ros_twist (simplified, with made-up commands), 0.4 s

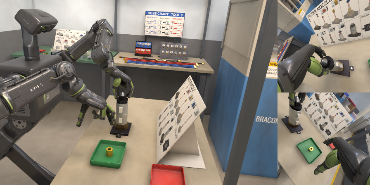R 375 -230 176, 0 0 -100, 92 38 0, 96, tips 15 -12 123, 24 105 124, 6 106 125, -10 40 66, -21 39 59. L 431 41 184, 0 0 -100, -87 -50 0, 47, tips 15 -16 125, 24 -78 125, 6 -78 125, -10 -41 64, -22 -39 58. Base. Camera 581 -942 572, -7 94 -35, 99 10 6

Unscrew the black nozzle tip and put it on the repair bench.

right_twist: {linear: {x: -0.001, y: 0.000, z: 0.000}, angular: {x: 0.00, y: 0.00, z: 0.00}}
right_gripper: {position: 0.096}
right_thumb: {thumb_x: 0.000, thumb_y: 0.000, thumb_z: 0.000}
right_index: {index_x: 0.000, index_y: 0.000, index_z: 0.000}
right_middle: {middle_x: 0.000, middle_y: 0.000, middle_z: 0.000}
right_ring: {ring_x: 0.000, ring_y: 0.000, ring_z: 0.000}
right_little: {little_x: 0.000, little_y: 0.000, little_z: 0.000}
left_twist: {linear: {x: -0.003, y: -0.003, z: 0.001}, angular: {x: 0.00, y: 0.01, z: -2.05}}
left_gripper: {position: 0.047}
left_thumb: {thumb_x: 0.000, thumb_y: 0.000, thumb_z: 0.000}
left_index: {index_x: 0.000, index_y: 0.000, index_z: 0.000}
left_middle: {middle_x: 0.000, middle_y: 0.000, middle_z: 0.000}
left_ring: {ring_x: 0.000, ring_y: 0.003, ring_z: 0.004}
left_little: {little_x: -0.001, little_y: 0.001, little_z: 0.005}
cmd_vel: {linear: {x: 0.000, y: 0.000}, angular: {z: 0.000}}
